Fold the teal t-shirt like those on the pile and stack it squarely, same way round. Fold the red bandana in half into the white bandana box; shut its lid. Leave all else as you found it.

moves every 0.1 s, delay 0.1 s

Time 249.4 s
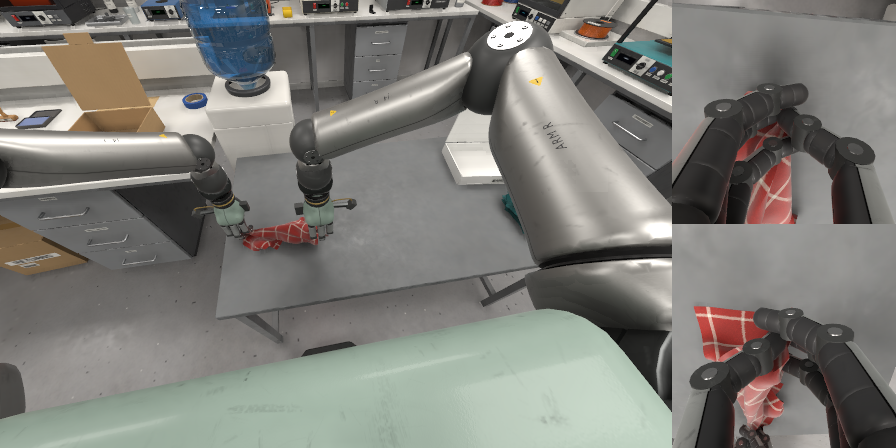C555 R489637333500600501517501401000t500493644i523488641m500510649r477501645e554530329 L424651346500600500483500599000t500504643i523508641m500488647r477512640e392538292 E490555

R499503479e497500500
R499503481
R499503484
R499504485499500500500m500480491
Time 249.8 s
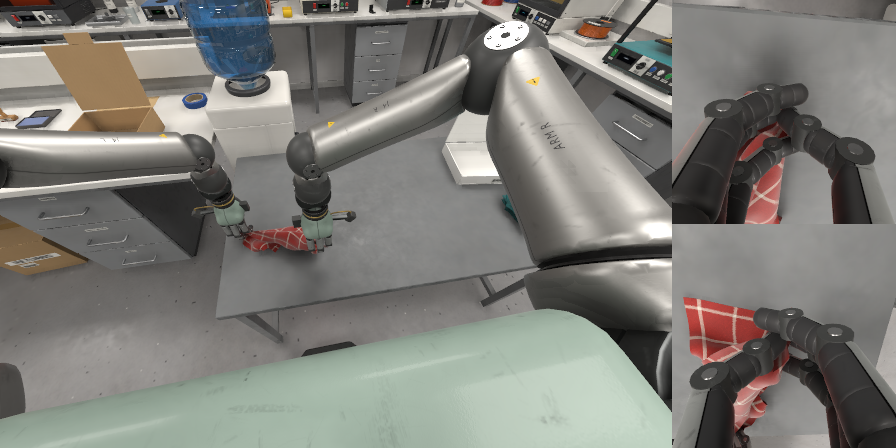C555 R488638326500600500517500401000t500493644i523488641m500510649r477501645e553531329 L424651346500600500483500599000t500504643i523508641m500488647r477512640e392538292 E490555

R500503491
hold
R501499499
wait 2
Lt500484490i500499501m500517493r500498501
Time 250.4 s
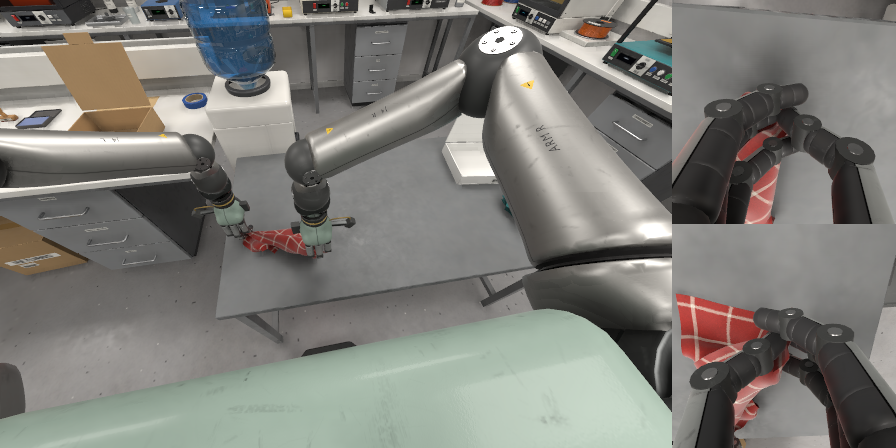C555 R488639323500600500517500401000t500493644i523488641m500510649r477501645e552531329 L424651346500600500483500599000t500504643i523508641m500488647r477512640e392538292 E490555

L500499499t500498497i500486505m500505497r500485505
Lt500519502i500472506m500489499r500471506
Lt500524502i500469504m500485499r500461504
Lt500528503i500478502m500481500r500470502
Lt500518501i500484500
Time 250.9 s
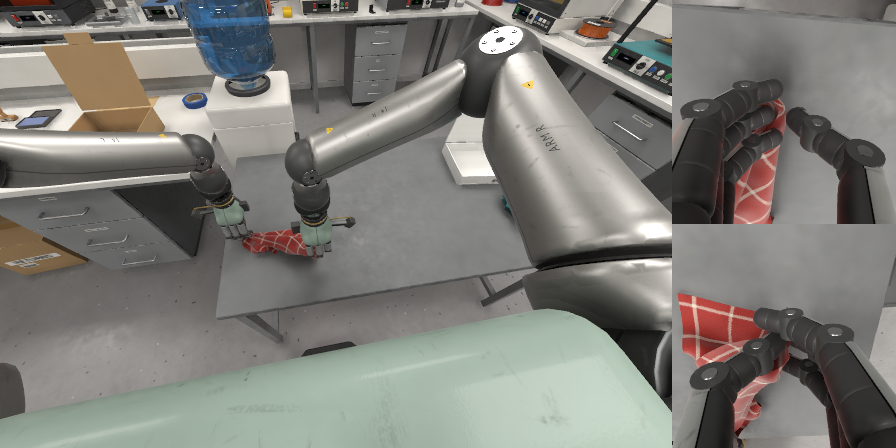C555 R488639323500600500517500401000t500493644i523488641m500510649r477501645e552531329 L424651346500600500483500599024t500520644i523481646m500478646r477481646e392538292 E490555

Li500491500m500493500
Lt500504500m500498500
hold
hold
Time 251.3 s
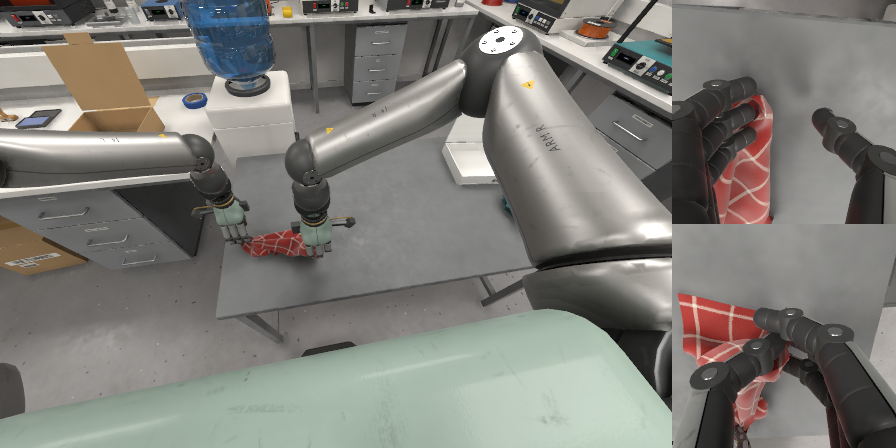C555 R488639323500600500517500401000t500493644i523488641m500510649r477501645e552531329 L424651346500600500483500599046t500533645i523470646m500469647r477469647e392538292 E490555

hold
L500498499
hold
L500498499
L500497499
hold
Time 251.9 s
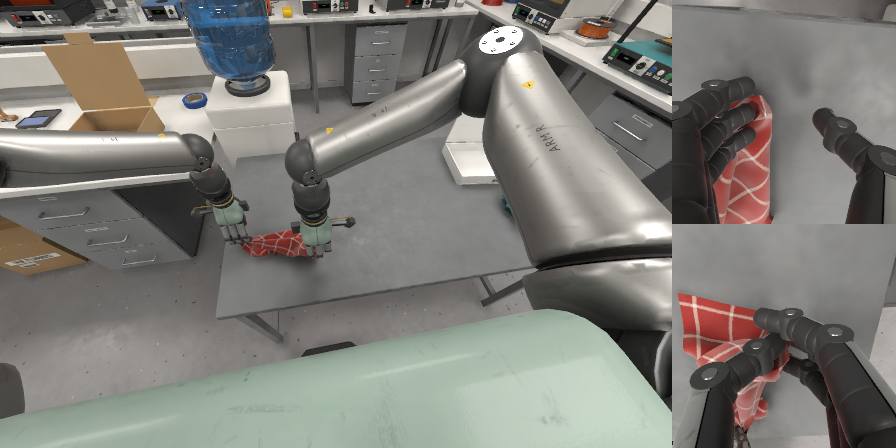C555 R488639323500600500517500401000t500493644i523488641m500510649r477501645e552531329 L424651346500600500483500599046t500533645i523469646m500469647r477469647e391538292 E490555

L501497499
L501496499
R501499499501500500500 L501495499
R501499499502500501500 L501492499
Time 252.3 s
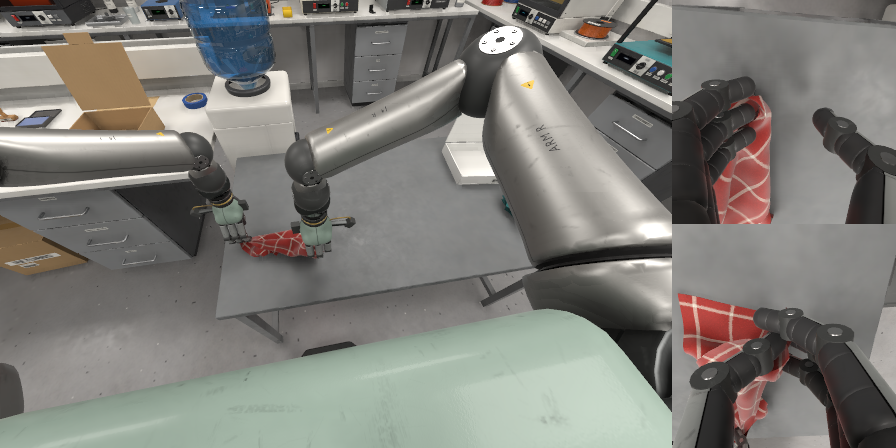C555 R488639323500600500517500401000t500493644i523488641m500510649r477501645e552531329 L424650346500600500483500599046t500533645i523469646m500469647r477469647e391537292 E490555

R501500498502500502500 L502488500
R502500498504500503500 L504482500500501500500
R503500497506500504500 L506478499500502500500
R502500497507500505500 L507475500500503500500
